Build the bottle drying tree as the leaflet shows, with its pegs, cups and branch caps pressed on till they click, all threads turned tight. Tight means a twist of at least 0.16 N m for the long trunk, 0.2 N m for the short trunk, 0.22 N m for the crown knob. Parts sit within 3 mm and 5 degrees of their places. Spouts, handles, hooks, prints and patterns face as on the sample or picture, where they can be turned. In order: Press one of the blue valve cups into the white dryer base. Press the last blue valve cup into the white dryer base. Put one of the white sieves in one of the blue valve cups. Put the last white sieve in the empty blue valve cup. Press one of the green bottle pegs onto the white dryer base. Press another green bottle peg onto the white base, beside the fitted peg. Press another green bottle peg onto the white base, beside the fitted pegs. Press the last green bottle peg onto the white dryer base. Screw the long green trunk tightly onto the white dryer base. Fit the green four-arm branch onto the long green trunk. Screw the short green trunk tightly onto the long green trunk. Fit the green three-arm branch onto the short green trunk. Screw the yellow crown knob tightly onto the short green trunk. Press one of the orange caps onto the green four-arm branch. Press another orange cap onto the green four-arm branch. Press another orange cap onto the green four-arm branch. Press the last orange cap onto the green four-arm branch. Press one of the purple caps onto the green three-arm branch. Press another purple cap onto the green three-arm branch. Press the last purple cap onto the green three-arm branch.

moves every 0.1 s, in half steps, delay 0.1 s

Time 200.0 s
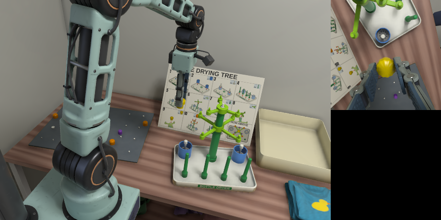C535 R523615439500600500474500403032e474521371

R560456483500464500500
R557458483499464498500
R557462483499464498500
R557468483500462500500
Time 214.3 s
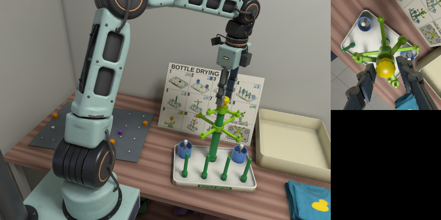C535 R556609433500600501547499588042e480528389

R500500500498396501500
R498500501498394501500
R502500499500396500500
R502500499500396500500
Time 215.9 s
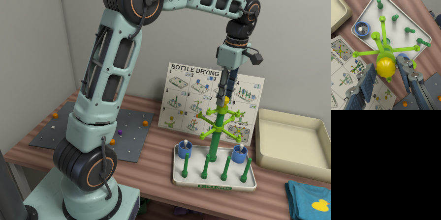C535 R556609433500600501441501420042e487526380

hold
R502500499500502500484
hold
hold
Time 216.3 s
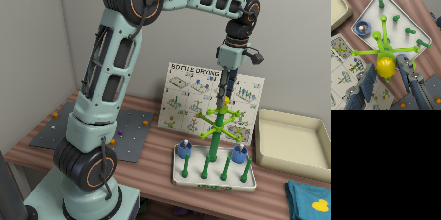C535 R556609433500600501441501419038e487526380

hold
hold
hold
R500500500500508500500
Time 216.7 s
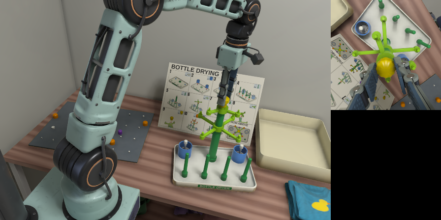C535 R556609432500600501441501420032e487526380

R500500500500546500500
R500500500500586500500
R500500500500604500500
R500500500500608500500
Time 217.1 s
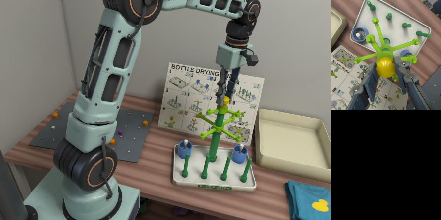C535 R556609432500600501412500453032e486526381

R500500500500610500500e487502517
R500500500500610500500
R500500500500610500500
R500500500500610500500
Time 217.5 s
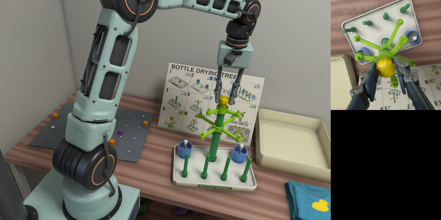C535 R556609432500600501406500534032e484527384

R500500500500608500500
R500500500500610500500
R500500500500610500500
R500498500499610498500
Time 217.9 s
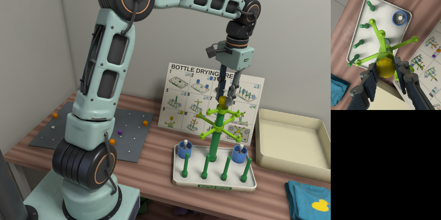C535 R556610432500600501462499593032e482527387

R500498500499608498500
R500498500502610499500
R500498500500610500500
R500498500500608500500
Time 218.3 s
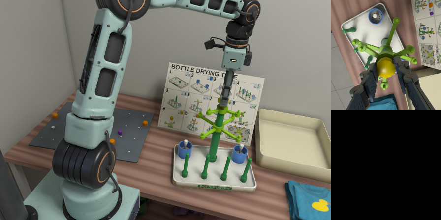C535 R556610432500600501544499590032e480529390

R500498500501610497500
R500498500501610497500
R501496502500608500500e484510528
R500496500502610499500
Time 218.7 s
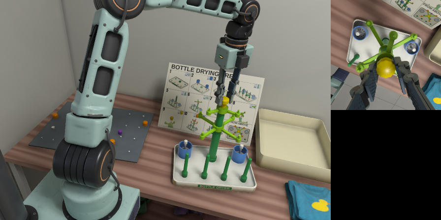C535 R556610432500600501596500529032e477530395

R500496500501610497500
R500496500501602497500
R500496500499562498500
R500496500499522498500
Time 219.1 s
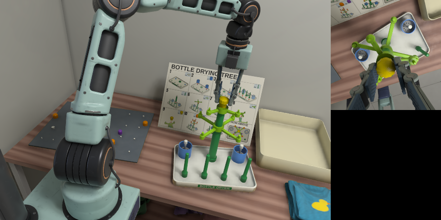C535 R556610432499600501589501454032e475533400

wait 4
R500494500
R500492500
hold
hold
R500492500501500497510
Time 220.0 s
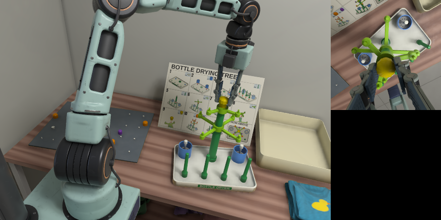C535 R556610433499600501587501450032e474533400

hold
hold
hold
R500502500498490501500
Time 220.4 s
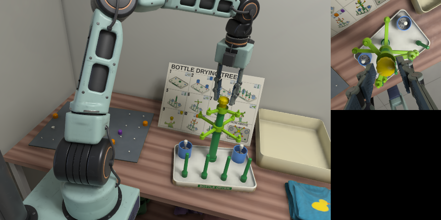C535 R556609433501600501587500450042e474532400

R500500500498474501500
R500502500500450500500
R500502500500420500500
R499500498498402501500
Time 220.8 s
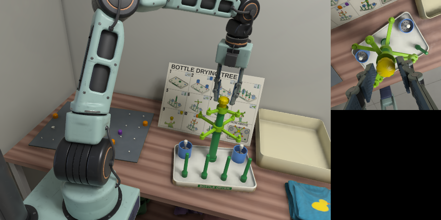C535 R556609433500600501597500478042e476531397

R500500500498398501500
R500500500500396500500
R502500499500396500500
R500500500499394503500
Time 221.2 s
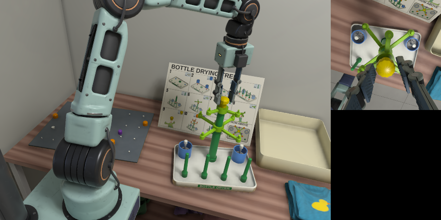C535 R556609433501600501585499553042e478529392

R500502500499396503500
R500502500500394500500
R500500500500394500500e505498488
R500498500500394500500
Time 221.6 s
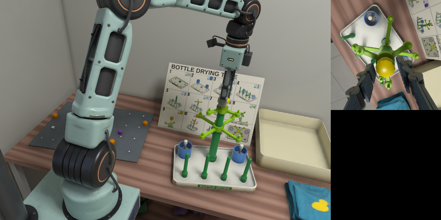C535 R556609433500600501521499598042e481528388

R498500501500394500500
R500500500500396500500
R500500500500394500500
R500502500498396501500
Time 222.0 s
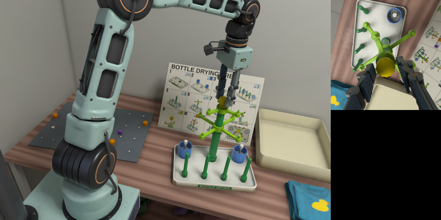C535 R556609433500600501444499583042e483527385

R500502500498396501500
R500500500500396500500
R500500500500394500500
R500500500500396500500
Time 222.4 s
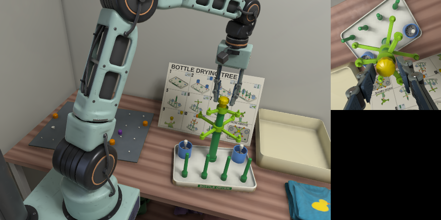C535 R556609433500600501402500518042e485526383

R500500500500394500500
R500500500500394500500
R500500500500396500500
R500500500500418500500
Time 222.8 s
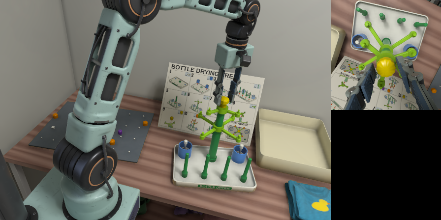C535 R556609433500600501419501441042e487526380

R500500500500462500500
hold
hold
hold
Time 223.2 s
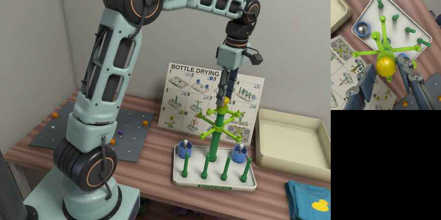C535 R556609433500600501438501422042e487526380

hold
hold
R500504500
hold
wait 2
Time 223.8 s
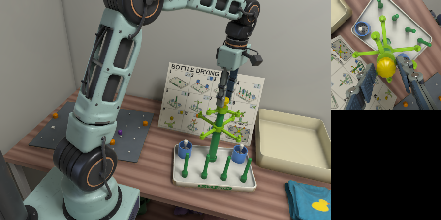C535 R556610433500600501438501422042e487526380

R500500500500500500484
hold
hold
hold
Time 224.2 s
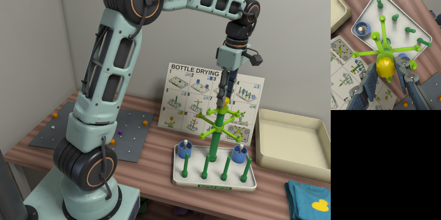C535 R556610433500600501438501422033e487526380

hold
hold
R500500500500520500500
R500500500500560500500
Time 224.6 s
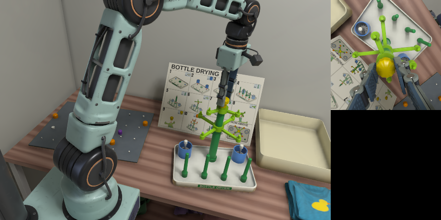C535 R556610433500600501433501426032e487526380

R500500500500592500500
R500500500500602500500
R500500500500602500500e490502518
R500500500500604500500
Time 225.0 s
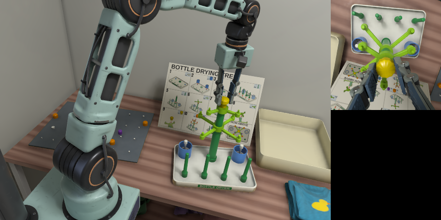C535 R556610432500600501401500489032e485526382

R500500500500604500500
R500500500500602500500
R500500500500604500500
R500498500500602500500
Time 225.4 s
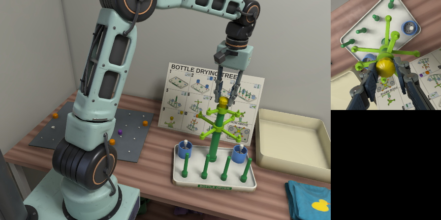C535 R556610433500600501422500562032e483527385

R500498500500604500500
R500498500500602500500
R500498500502602499500
R500498500502604499500
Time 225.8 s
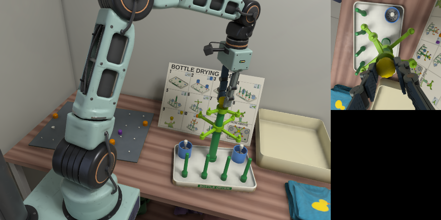C535 R556610432500600501489499599032e482528388

R500498500500604500500
R500498500502600499500
R500498500501600497500
R501498502501604497500
